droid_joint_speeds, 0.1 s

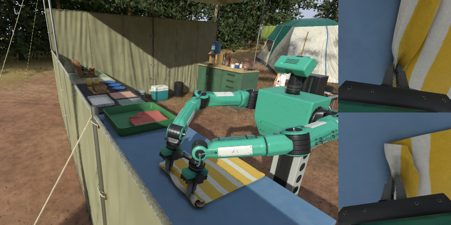R joints 95 15 -109 53 -82 70 -52, 808 -133 31, 18 1 -98, -98 0 -18, 7. L joints 93 5 -108 45 98 -73 -51, 811 62 30, 17 1 -99, -99 1 -17, 8. Torso joints 504. Base. Camera 1278 626 670, -49 -80 -34, -86 51 3

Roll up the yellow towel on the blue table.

[0.22, 0.18, -0.18, 0.53, -0.24, -0.32, 0.46, 0.93, 0.21, 0.23, -0.16, 0.60, -0.18, 0.33, 0.43, 0.93, 0.002, 0.000, 0.000, 0.00]
